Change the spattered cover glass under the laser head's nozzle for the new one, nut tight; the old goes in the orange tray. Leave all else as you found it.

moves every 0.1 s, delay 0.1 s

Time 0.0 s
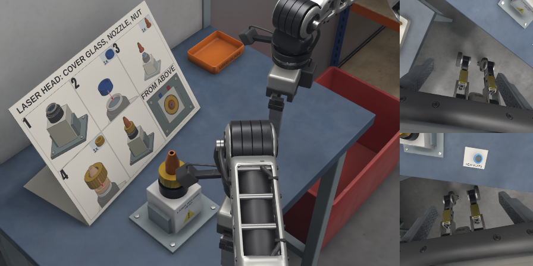C547 R537696445500600500536500593110e587651496 L515695375500600500536500593110e521652305

hold
B504500498
B516500494
B531500489
B545499484
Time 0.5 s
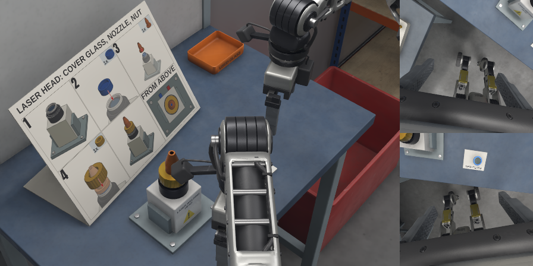C547 R532695448499600500538500593110e583651499 L509695379500600500538500593110e513652309

B553499480
B556499479
B555499480
B549499482
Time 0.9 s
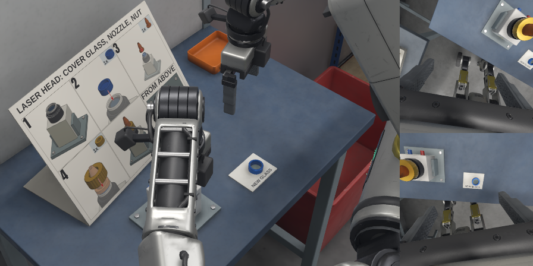C547 R516696461500600500543500590110e572651507 L489695394500600500543500590110e494652320

B537499486
B523500491
hold
hold
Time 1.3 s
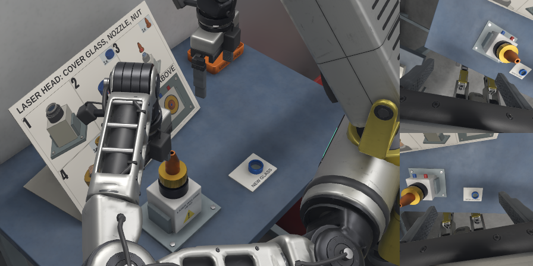C547 R505696471500600500546500589110e561651516 L476695404500600500546500589110e474652333

hold
hold
hold
hold
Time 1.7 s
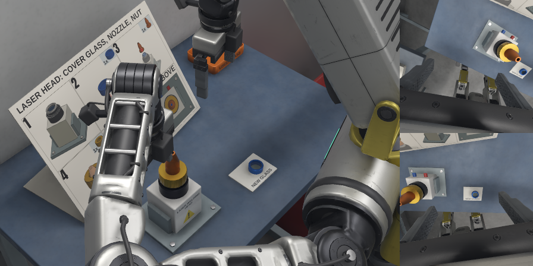C547 R506696470500600500546500589110e562651515 L477695403500600500546500589110e475652332

hold
R507504500500504500460 L501501502500509500500
R514508501500509500460 L501501505500520500500
R521511502500513500460 L502502508500532500500
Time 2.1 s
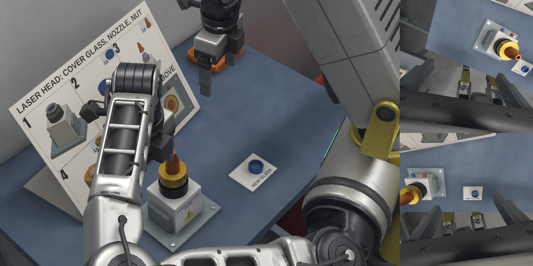C547 R508697470500600500550500587077e563651516 L477695404500600500555500584110e475653333

R525514503500515500500 L503503511500541500500
R521512502500513500500 L504504512500548500500e495504513
R514508501500509500500 L504503513500551500500e495504513
R507503500 L504503513500552500500e495505514
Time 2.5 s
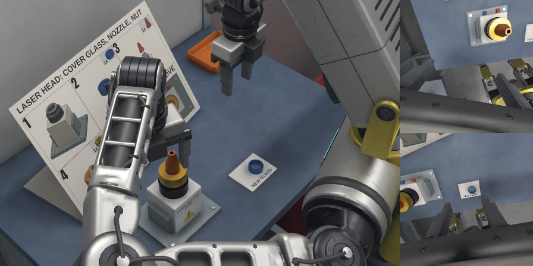C547 R518702471499600500567500574053e571653520 L478697410500600500597500525110e472655339

R502501500 L504504513500553500500
L503504513500553500500
L503503513501553500500
L504503513501553500500e497505513
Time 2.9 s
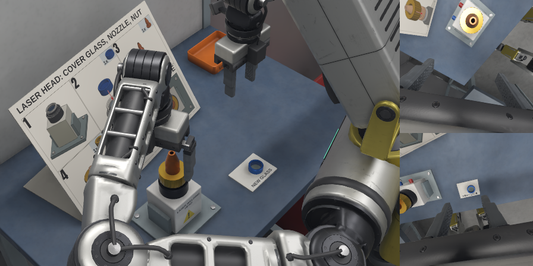C547 R519702471500600500567500574053e571653520 L480698415500600500590500456110e470658344

L504504512500553500500
L504504513500553500500
L504503513500552500470
L504503513501552500500e500499513
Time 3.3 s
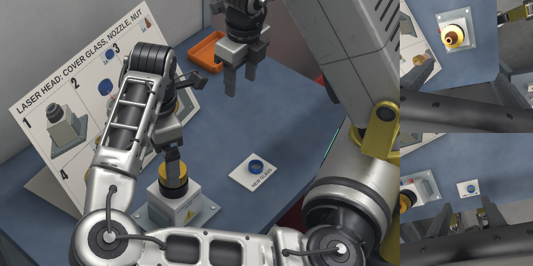C547 R519702471500600500567500574053e571654520 L482700421501600500521499402110e468662353

L504504513501553500500e501495510
L503503513501553501500e500500512
L503504513500553501500e499506514
L504504513500553500500e499507515
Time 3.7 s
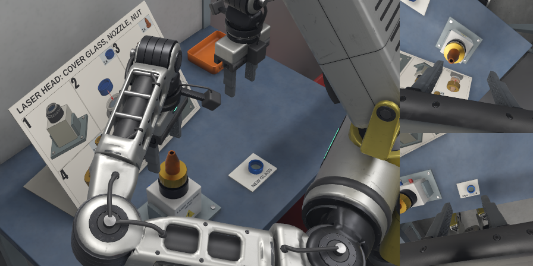C547 R519703471500600500567500574053e571654520 L483701427500600500444500417080e468662358

L504503512500552500500e501499512
L503503511500548500500e502495509
L503503510500541500500e501500509
L502501508501531500500e500504508
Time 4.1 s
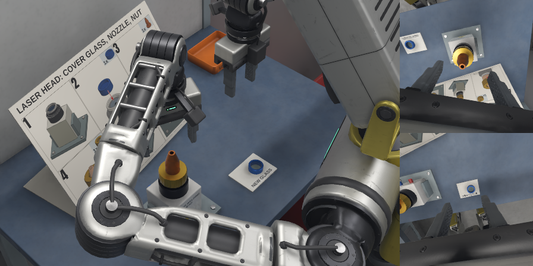C547 R519702471500600500567500574053e571654520 L485703432500600499403500475080e469662363

L501501505501521500500e500503505
L501501502500510500500
hold
L500500500500500500500
